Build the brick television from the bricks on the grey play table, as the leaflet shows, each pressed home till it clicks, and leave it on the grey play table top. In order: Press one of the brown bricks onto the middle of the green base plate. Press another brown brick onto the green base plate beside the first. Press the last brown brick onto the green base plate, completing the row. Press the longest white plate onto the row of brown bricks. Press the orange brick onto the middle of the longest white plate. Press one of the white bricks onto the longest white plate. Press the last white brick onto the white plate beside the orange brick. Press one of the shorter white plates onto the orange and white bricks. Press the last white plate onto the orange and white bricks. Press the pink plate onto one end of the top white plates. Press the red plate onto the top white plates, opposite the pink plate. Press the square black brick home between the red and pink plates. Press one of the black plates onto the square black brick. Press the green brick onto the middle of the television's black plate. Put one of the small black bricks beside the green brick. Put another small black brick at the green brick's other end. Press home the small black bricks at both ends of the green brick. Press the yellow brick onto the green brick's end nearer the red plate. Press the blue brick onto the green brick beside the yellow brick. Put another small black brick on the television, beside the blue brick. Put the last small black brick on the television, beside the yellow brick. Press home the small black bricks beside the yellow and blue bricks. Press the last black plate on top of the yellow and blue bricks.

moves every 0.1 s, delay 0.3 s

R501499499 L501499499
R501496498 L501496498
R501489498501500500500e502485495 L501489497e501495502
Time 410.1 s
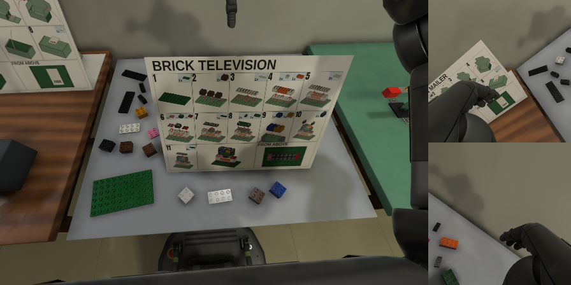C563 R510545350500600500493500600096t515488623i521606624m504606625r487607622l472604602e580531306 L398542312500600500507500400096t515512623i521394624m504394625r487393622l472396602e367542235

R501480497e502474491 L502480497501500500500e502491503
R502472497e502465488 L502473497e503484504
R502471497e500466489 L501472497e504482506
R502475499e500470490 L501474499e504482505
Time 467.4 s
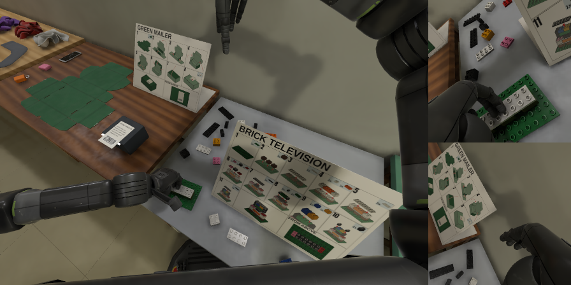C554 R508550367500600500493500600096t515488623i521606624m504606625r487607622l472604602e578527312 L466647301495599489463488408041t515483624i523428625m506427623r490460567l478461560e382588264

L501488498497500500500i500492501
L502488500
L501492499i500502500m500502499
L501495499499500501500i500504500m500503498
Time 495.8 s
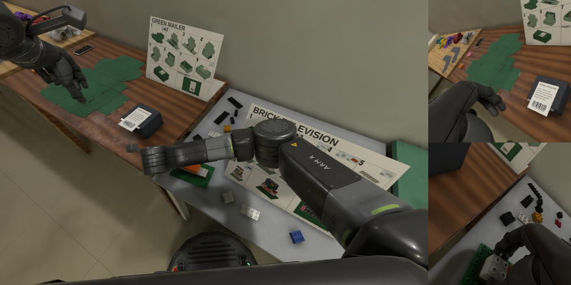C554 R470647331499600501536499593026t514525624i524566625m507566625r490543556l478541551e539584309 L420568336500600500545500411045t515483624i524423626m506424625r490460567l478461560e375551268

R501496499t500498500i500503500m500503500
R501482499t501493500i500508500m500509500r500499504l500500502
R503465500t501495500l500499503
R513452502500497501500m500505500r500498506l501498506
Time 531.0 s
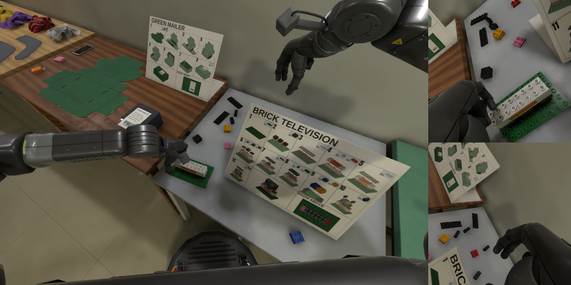C554 R549568345500600500493500600045t515517624i524576626m507577625r490540566l478539559e620541288 L470634322493598484460483410028t516483607i516423608m507456574r490460566l479461559e389568285

L527494503500521498500
L521499502500517498500
L511501500500510499500
L504500499
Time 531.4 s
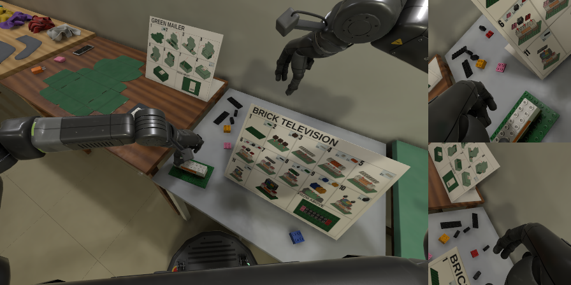C555 R549569345500600500493500600045t515517624i524576626m507577625r490540566l478539559e620541288 L482627324489599488432484428028t516483607i516423608m507456574r490460566l479461559e394564290

hold
hold
hold
hold
hold
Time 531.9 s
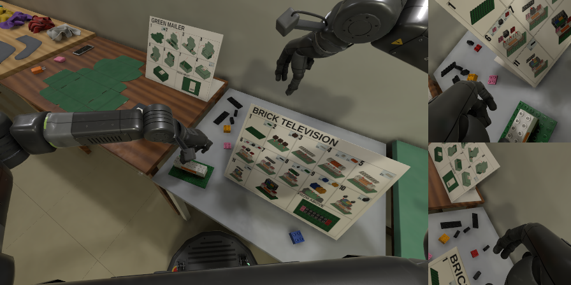C554 R549568345499600500493500600045t515517624i524576626m507577625r490540566l478539559e620541288 L487628324489599489424485437028t516483607i516423608m507456574r490460566l479461559e398564293

L498500499
hold
hold
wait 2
B502499505
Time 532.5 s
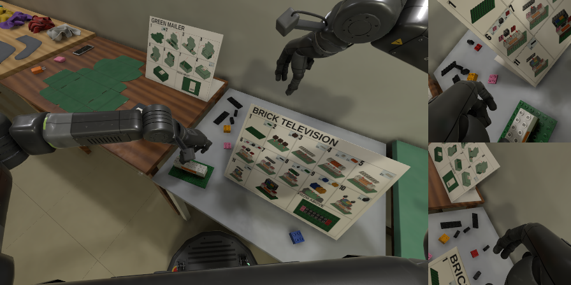C554 R549569345499600500493500600045t515517624i524576626m507577625r490540566l478539559e620541288 L486628324489599489424485437028t516483607i516423608m507456574r490460566l479461559e398564293

B507494517
B514488535
B520482552
B525479562
B527477566
B526479562
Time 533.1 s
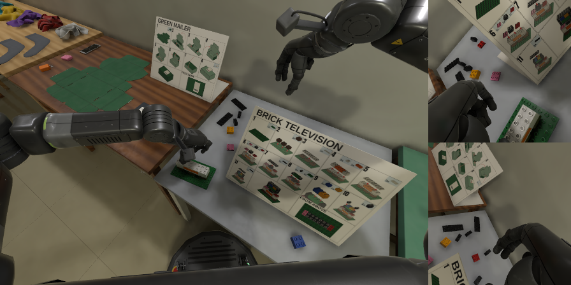C554 R549568346500600501493499600045t515517624i524576626m507577625r490540566l478539559e621541289 L487628325489599490424485437028t516483607i516423608m507456574r490460566l479461559e399564294

B521482552
B515488537
B507494519
hold
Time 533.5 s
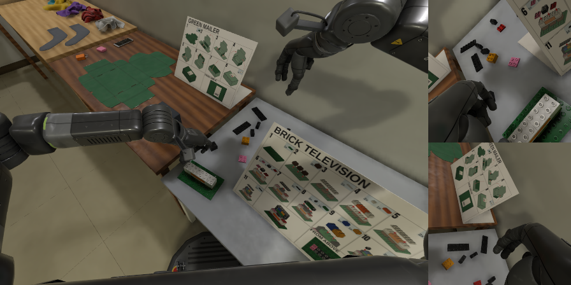C555 R548569345499600500493500600045t515517624i524576626m507577625r490540566l478539559e619541287 L486628324489599489424485437028t516483607i516423608m507456574r490460566l479461559e397564293

hold
hold
hold
hold
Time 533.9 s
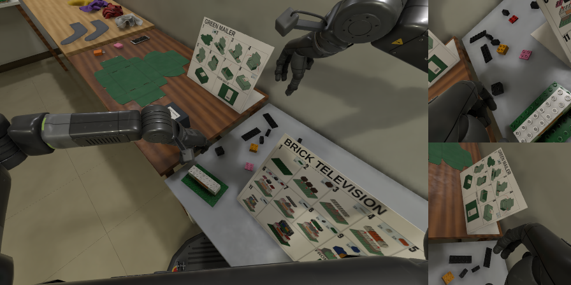C555 R548569345500600500493500600045t515517624i524576626m507577625r490540566l478539559e620541287 L486628323489599489424485437028t516483607i516423608m507456574r490460566l479461559e397564292

hold
hold
hold
L510500500500508499500
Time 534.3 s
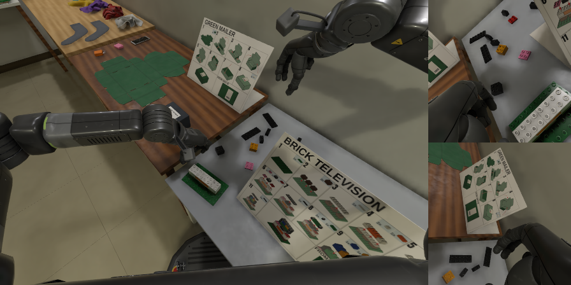C554 R549569345499600500493500600045t515517624i524576626m507577625r490540566l478539559e620541288 L486628324489599489424485437028t516483607i516423608m507456574r490460566l479461559e398564293

L522503502500517499500
L538507505500525498500
L548511506501528498500
L556515507501530498500
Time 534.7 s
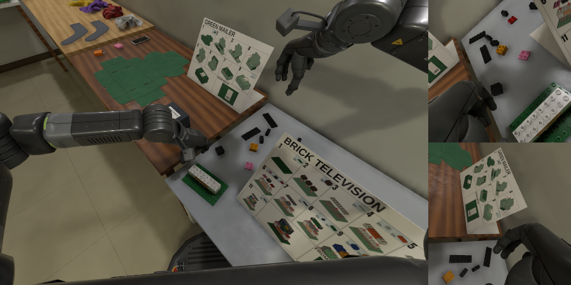C554 R549568345500600500493500600045t515517624i524576626m507577625r490540566l478539559e620541288 L487628324489599489422485439028t516483607i516423608m507456574r490460566l479461559e399564294

L559519507500531498500
L558522507500531498500
L557525506500530497500
L551525507500528497500
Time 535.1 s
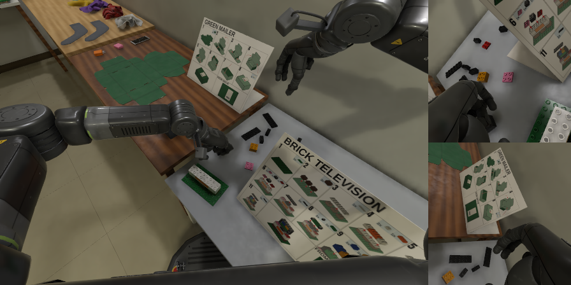C555 R549569345500600500493500600045t515517624i524576626m507577625r490540566l478539559e620541288 L505633327488599494405487472028t516483607i516423608m507456574r490460566l479461559e414567302

L544525506500525498500
L530524505501518498500
L519522502501512499500
L507515501e520512492
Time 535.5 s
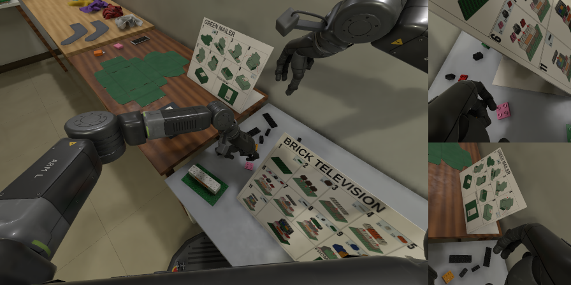C555 R549569345499600500493500600045t515517624i524576626m507577625r490540566l478539559e620541288 L528642330489599497401490513028t516483607i516423608m507456574r490460566l479461559e441577305

hold
hold
hold
hold
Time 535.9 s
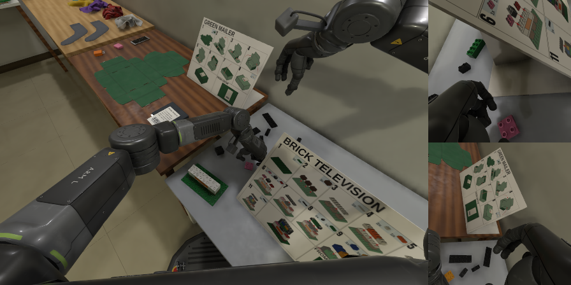C555 R548569345499600500493500600045t515517624i524576626m507577625r490540566l478539559e619541288 L538651331490599499406491532028t516483607i516423608m507456574r490460566l479461559e457583302

hold
hold
R499499499 L499498500
hold
hold
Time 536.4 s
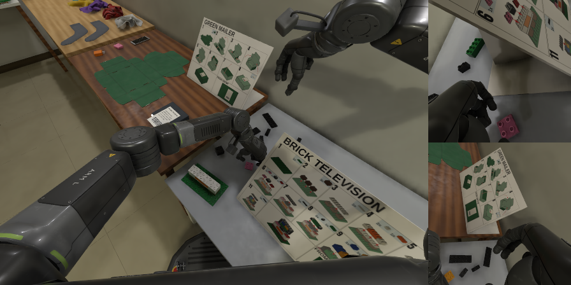C555 R548569345499600500493500600045t515517624i524576626m507577625r490540566l478539559e619541288 L538652332490599499405491531028t516483607i516423608m507456574r490460566l479461559e457584302

hold
L501509499500501499500
L501518499
L501521498
L500516499
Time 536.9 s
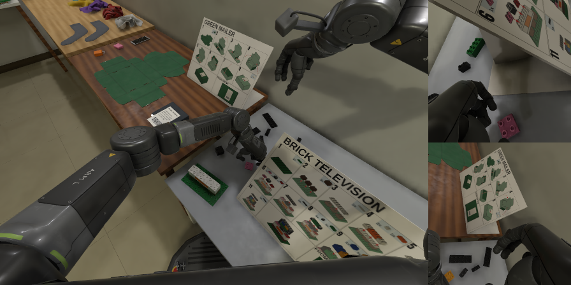C555 R548569345499600500493500600045t515517624i524576626m507577625r490540566l478539559e619541288 L538652332490599499405491531028t516483607i516423608m507456574r490460566l479461559e457584302

L499510499
L499506499t500497500i500503500
Lt501491500i501508501
Lt501488500i501511501
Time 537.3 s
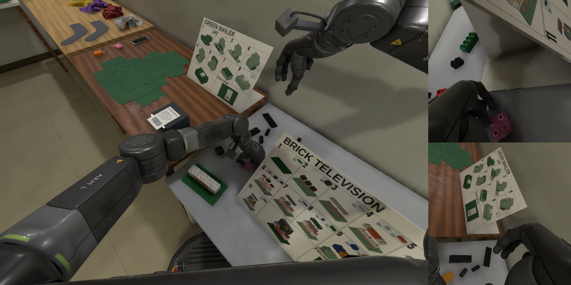C555 R548569345499600500493500600045t515517624i524576626m507577625r490540566l478539559e619541288 L538659332491600499406491532028t516483607i516423607m507456574r490460566l479461559e461588300

Li501511501
Lt501496500i500501501
Lt500504499i501502499r500500499
Lt500502498i501504498m500500497r500500497l500500498
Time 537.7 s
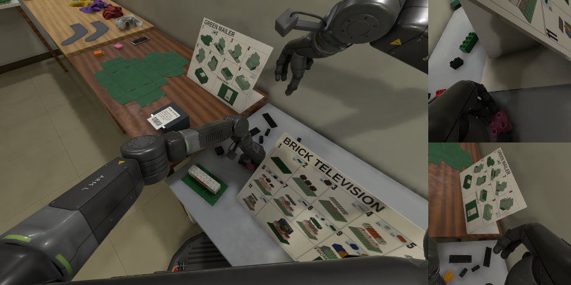C554 R548569345499600500493500600045t515517624i524576626m507577625r490540566l478539559e619541288 L539660332491600499406492532016t517474607i517431607m507456574r490460566l479461559e462588299

Lt500500498i501507498
Lt500496499i500505500m500500497r500500497l501500497
L497498499m500500497r500500497
L497493499t500495499m500500497l501499498
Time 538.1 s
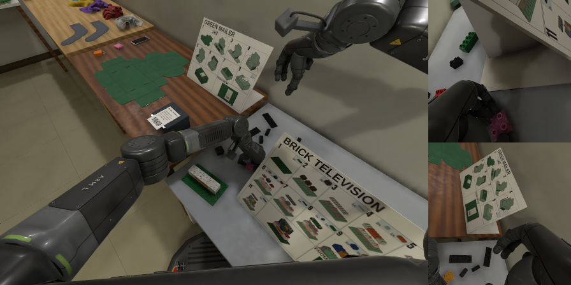C554 R548569345499600500493500600045t515517624i524576626m507577625r490540566l478539559e619541288 L539660332491600499406492532017t517477606i518433606m507456572r490460564l479461558e462588299

L497477500t500494498i501507498m500500497r500499498l500499498
L495462499500496500500t500493497i501509497m500500497r500499498
L482460497500486500500e457481514
L466468494499475500500t501492497i502510496m500499498r500499498l500499498e438482511
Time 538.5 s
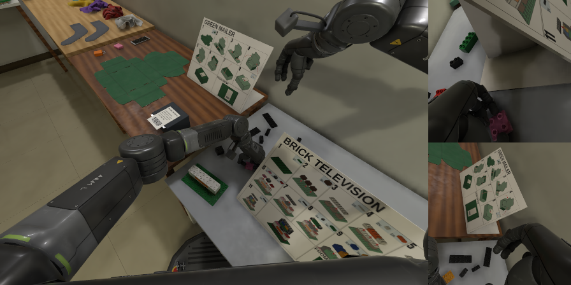C555 R548569345499600500493500600045t515517624i524576626m507577625r490540566l478539559e619541288 L538658332491600499406491532016t517475607i517433608m507456568r490460561l479460555e461588299

L452479491498468500500
L447487489498466500500t501491496i502511495m500499498r499499498l500499498
L445491488498466500500
L445489488498466499500
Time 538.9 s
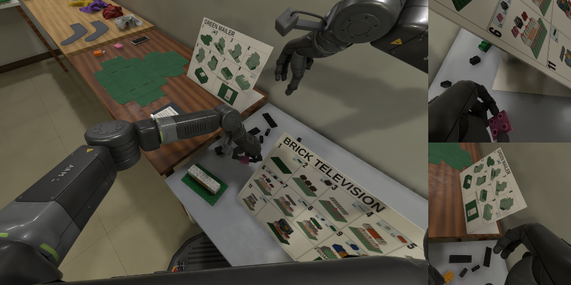C555 R548569345499600500493500600045t515517624i524576626m507577625r490540566l478539559e619541288 L529644331491600497401491510016t517475607i517433608m507456565r490459559l479459553e445581304

L443488488498466499500t500491496m500500499r500499499l500500499
L444487488498466499500
L448489489498468500500
L455493491498472500500e463498474
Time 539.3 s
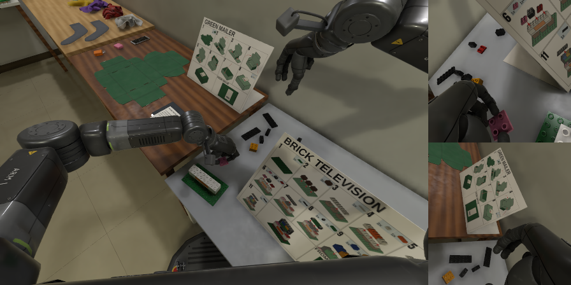C555 R549569345499600500493500600045t515517624i524576626m507577625r490540566l478539559e620541288 L508640326495600492407492464017t518475607i517433608m507455564r490458557l478458552e417577300

L467505493499479500500e475502479
L479515495499487500500
L490514497499493500500
L496505499
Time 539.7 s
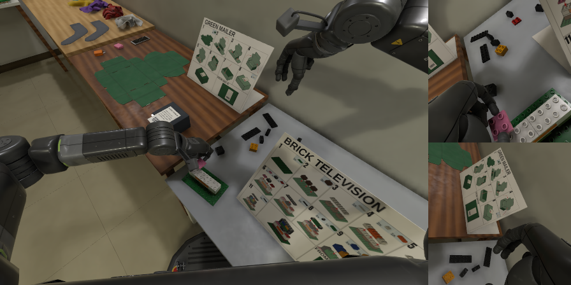C554 R549569345499600500493500600045t515517624i524576626m507577625r490540566l478539559e620541288 L488637323500599488430492429017t518475607i517433608m507455563r490458557l478458551e398577289

hold
hold
hold
hold
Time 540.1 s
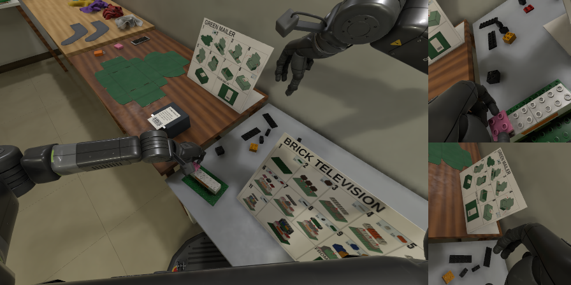C554 R549569345499600500493500600045t515517624i524576626m507577625r490540566l478539559e620541288 L484642322501599488437491423017t518475607i517433608m507455563r490458557l478458551e394579285

L500503498501502500500
L499506497501504500500
L499506497
L499503499
L500502499
L500502499t499491496i502511495r500499499
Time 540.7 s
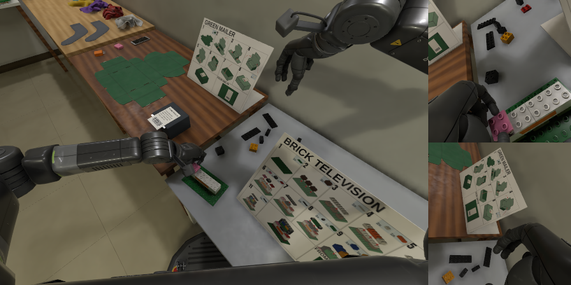C554 R549569345499600500493500600045t515517624i524576626m507577625r490540566l478539559e620541288 L484643321501599488435492425017t518475607i517433608m507455563r490458557l478458551e394579284

hold
hold
Lt499496499i501506498
L500499499t501500500i500501500
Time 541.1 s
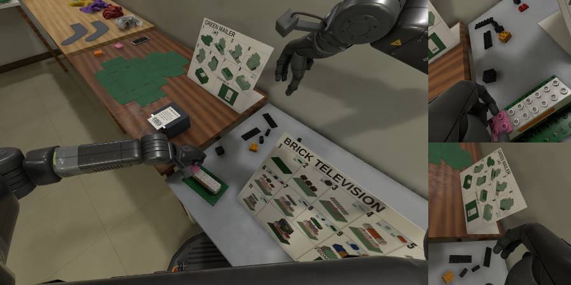C554 R549569345499600500493500600045t515517624i524576626m507577625r490540566l478539559e620541288 L484644321501599488434492425017t518475607i517433608m507455563r490457556l478458551e394580284

Lt500501500i500499500
L500498499t500502500i500498500
L500494499t500503500i500497500
L498488498500500501500t499503500i499497500
L490488488499499507500t498506500i499492500m500501504r500500503l500501503
L483492479498497512500m500500506r500502506
L486497482499497510500t499503499m500500506r500501503l501502506
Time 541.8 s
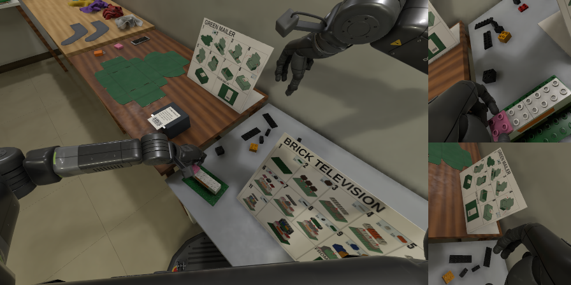C554 R549569345499600500493500600045t515517624i524576626m507577625r490540566l478539559e620541288 L484644321501599488434492425020t518477607i517431608m507455563r490457556l478458551e394580284

L494500492m500500506r500502505
L499503499m500501505r500501505l500500503
L500505500l500500502
L499508499499500501500l500500502
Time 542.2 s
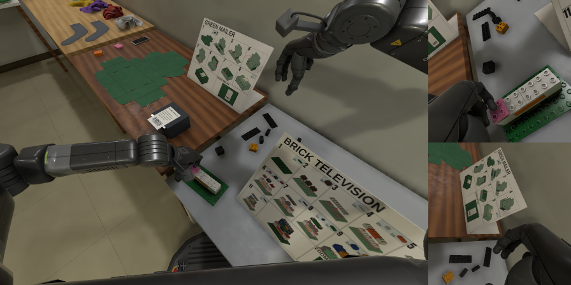C554 R549569346499600500493500600045t515517624i524576626m507577625r490540566l478539559e620541288 L479640316490599487438483424029t516483607i516424608m507455569r490458560l478460555e393577285

L497510498m500500501r500500501
L496513498498500502500
L495516497
L494516497
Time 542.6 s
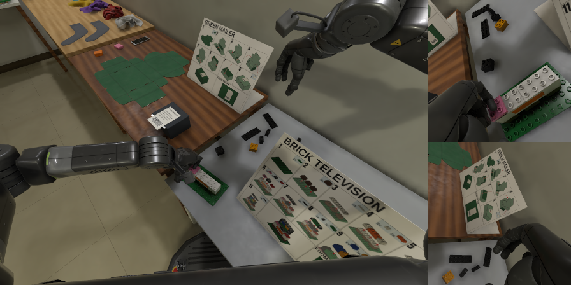C554 R549569346499600500493500600045t515517624i524576626m507577625r490540566l478539559e620541288 L479642316489599487438483424028t516483606i516424607m507456573r490459565l478461559e393578285

L495512497i499497504
L496501497497500502500i499496505
L498491497498500501500i498495506e500491505
L499488498e500491505
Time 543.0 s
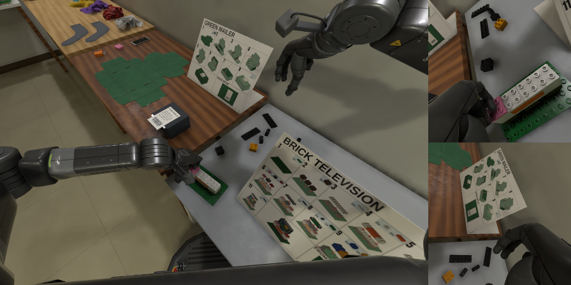C554 R549569346499600500493500600045t515517624i524576626m507577625r490540566l478539559e620541289 L479644317489599488437484424027t516483606i517426604m507456574r490459566l478461559e393579285

L500488500
Li500501498
L500496499i501502498
hold
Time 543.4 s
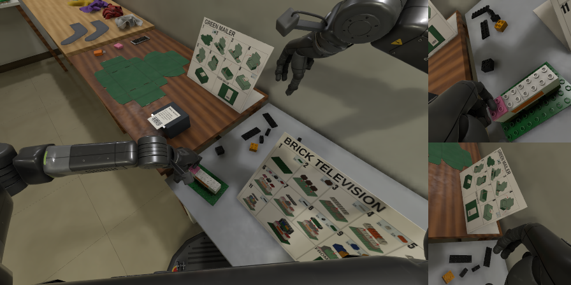C555 R549569345499600500493500600045t515517624i524576626m507577625r490540566l478539559e620541288 L479640315489599487437483424029t516483606i515421610m507456574r490459566l478461559e393576285

Li500501499
hold
Ri499502500m499499500
Rt500494501i498509501m499489495
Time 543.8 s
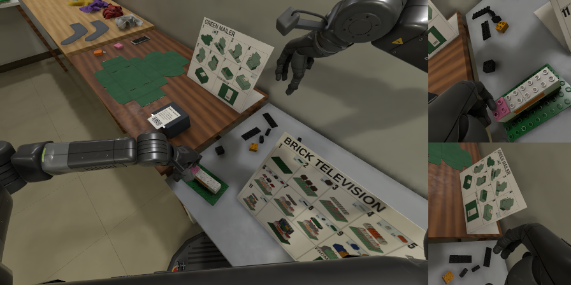C555 R549568345499600500493500600045t515517624i524576626m507577625r490540566l478539559e620541288 L479639315489598486438482424028t516483606i516423608m507456574r490459566l478461559e393576285

Rt500483501i496517501m498475479 L500499499
Rt500478500i493524499m500470460
Rt500479498i494516498m501482462
Rt500487498i495510497m501494474
Ri498504498
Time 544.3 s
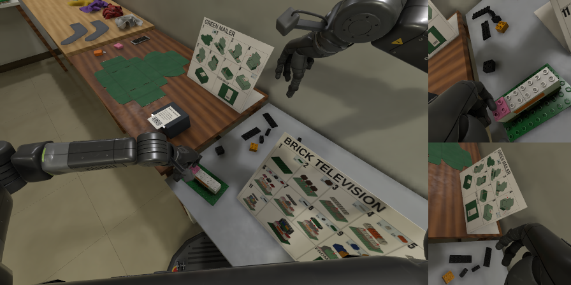C555 R549568345499600500493500600053t515505626i521590627m504556610r490540566l478539559e620541288 L479639315489598486438482424028t516483606i516424607m507456574r490459566l478461559e393576285

Rm500499495
hold
R504505500500504500500t500505501i500495500 L498492500500499500500
R511516501499512500500t500511501i500490500 L496477501501496500500
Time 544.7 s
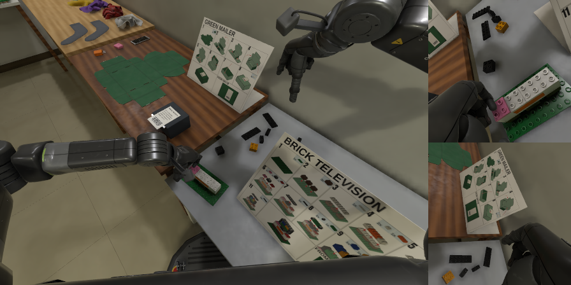C555 R549568345499600500493500600069t515489623i515602625m506544576r490540566l478539559e620541288 L479639315489598486438482424028t516483606i516424607m507456574r490459566l478461559e393576285

R520532502498519501500t500514500i500491499 L486466506502491499500
R527544503498523501500t500512496i500494497 L473463514503484498500
R530553503498523501500t500511490i500493490 L461466520504478497500
R529556503498522501500t501512484i501489483 L455468522505476497500
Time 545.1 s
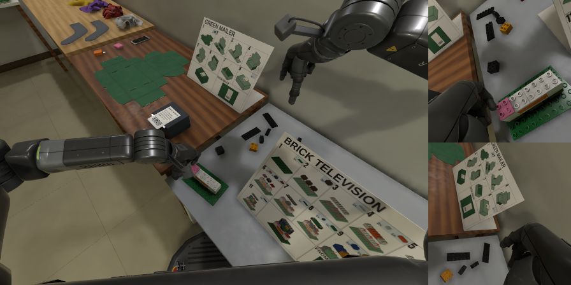C555 R552573346499600499503501600056t515497624i515592627m506543575r490540566l478539559e620542288 L478633316489599487440483422028t516483606i516424607m507456574r490459566l478461559e392574285

R527559503498520501500t501508488i501490485 L453470523506476498500e476481476
R525559503499518501500t500505492i500497492 L453471523505477499500
R525560502499517501500t499501499i499501500 L456474523505478499500
R524560502499517501500t500507498i501495498m500500498r500501498l501500499 L459479521505479499500
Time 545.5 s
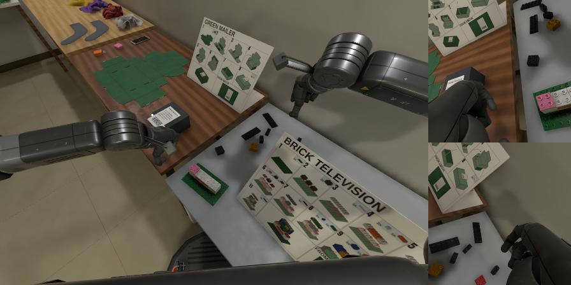C555 R563595348497600496534505594033t516513611i516579612m506543575r490540566l478539559e624550284 L463620324497600491466490407028t516483606i516424607m507456574r490459566l478461559e383568278

R524560503500517501500t499499501i500499499m500500499r499500500l500500501 L465484518505482500500
R522560503500516501500t501505498i501494498m500500499r500500499l500500499e497517501 L471488514504485501500
R520558502500515502500t500498499i500502501m500500501r500500501l500500501 L481493510502490500500
R517553502500513501500t500499499 L491497505501495500500
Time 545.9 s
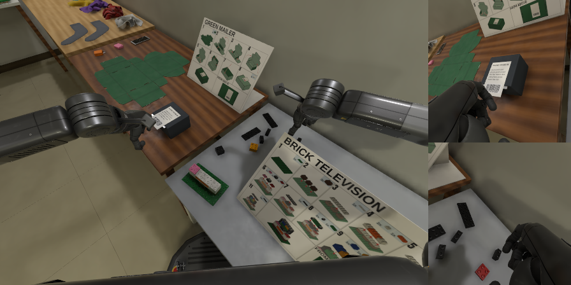C554 R573620349494600496556507583025t516519607i516575607m506543574r490540565l479539559e625558282 L446611334500600497495497400028t516483606i516424607m507456574r490459566l478461559e376562270

R514547501500510501500 L497499501
R509537500500507500500
R505524499500504500500
R501511499
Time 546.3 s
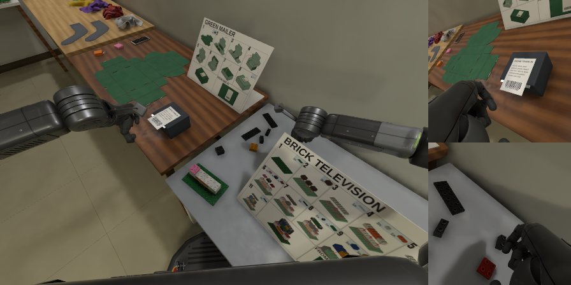C554 R581643350491600497571508570027t516518606i516576608m506543574r490540566l479539560e623566283 L439608337500600500508500400028t516483606i516424607m507456574r490459566l478461559e375561267

hold
hold
hold
hold
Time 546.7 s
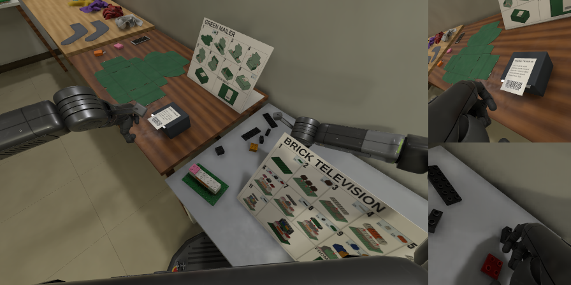C554 R583652350491600497574509567027t516518606i516576608m506543574r490540566l479539560e621570284 L439608337500600500507500400028t516483606i516424607m507456574r490459566l478461559e375561267

hold
R501498500 L501499499
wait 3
R501509500 L500500499
R501519500500501501500
R501522500
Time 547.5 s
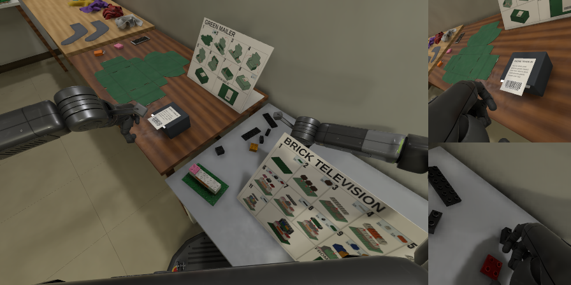C554 R583651350491600497574509567027t516518606i516576608m506543574r490540566l479539560e621570284 L439608337500600500507500400028t516483606i516424607m507456574r490459566l478461559e375561268

R500516500
R500510499
R500506499t500503500i500497500
Rt501508500i500492501
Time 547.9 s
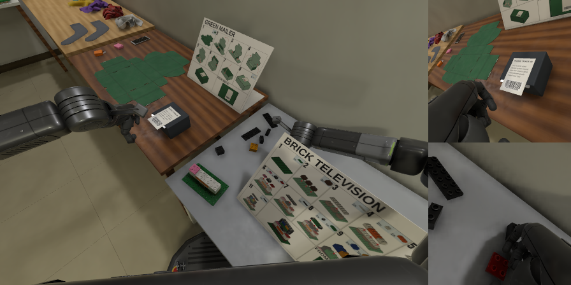C554 R584658351490599497574510566027t516518606i516576608m506543574r490540566l479539560e620573284 L439609337500600500507500400028t516483606i516424607m507456574r490459566l478461559e375561268

R499503498500500500500t502511500i501489501
R498503498t501509500i501489501
Rt501504500i501496501
Rt499497499i500498499m500500499l500500499
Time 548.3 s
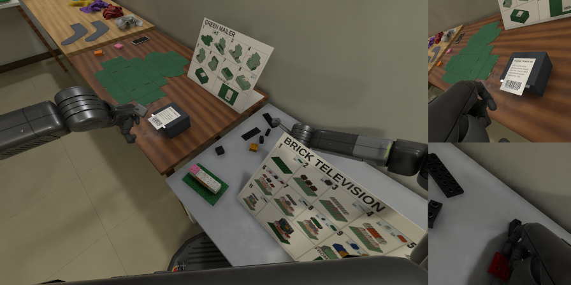C554 R584660351490600498575509566019t516523606i517571607m506543574r490540566l479539560e619574285 L439609337500600500507500400028t516483606i516424607m507456574r490459566l478461559e375561268

Rt500500498i501494497m500500497r500500497l500500498 L500499500
Rt500503498i501493497l501500497
Rt500502499i500497499m500500497r500500497
Rm500500497r500500497l501501498
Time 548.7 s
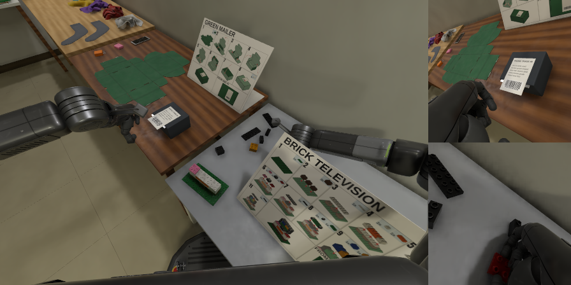C554 R584660351491600498575508566016t517524606i517567607m506543574r490540566l478540559e619574285 L439609337500600500507500400028t516483606i516424607m507456574r490459566l478461559e375561268

R499501498t500502499i501495499m500500497r500500497l500500498
R499498498t500506499i501491499m501500497r500500497l500500498
R499493498
R499479499t501508497i502490497m500500497r500501498l500501498
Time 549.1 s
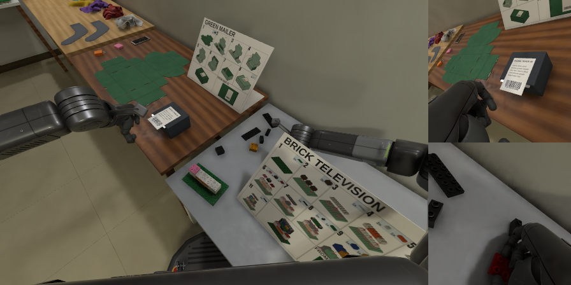C554 R584660351490600498575508566016t517524606i517567606m506543569r490540562l479540556e619574285 L439609337500600500507500400028t516483606i516424607m507456574r490459566l478461559e375561268

R498462499500499501500t501510496i502488495m500500497r500501498l500501498
R491448498501497503500
R482443496501495506500m500501498r500501498l500501498
R472442494501493509500
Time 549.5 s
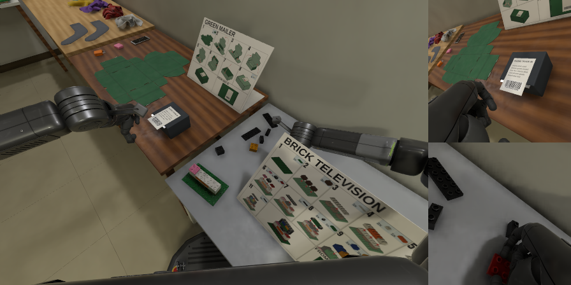C555 R583655351490599497574509566015t517525607i518566608m506543566r490541559l479541553e620573284 L439609337500600500507500400028t516483606i516424607m507456574r490459566l478461559e375561267

R466444493501492511500
R460448492500491512500m500501499r499501499e503483500
R457452491499492511500e499483506
R452455489498493510500
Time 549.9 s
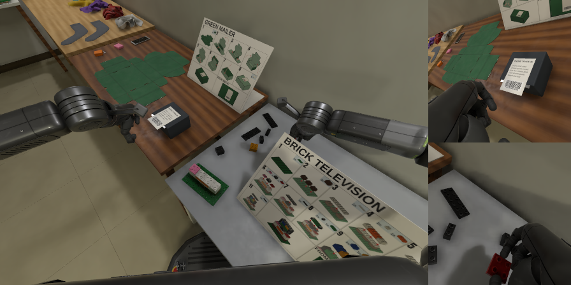C554 R575633349481598498568515572016t518524607i517566608m507544563r490542557l478542551e624565281 L439609337500600500507500400028t516483606i516424607m507456574r490459566l478461559e375561268

R449460487497494508500
R446465485495496505500
R444471483494499502500
R440480479492503498500
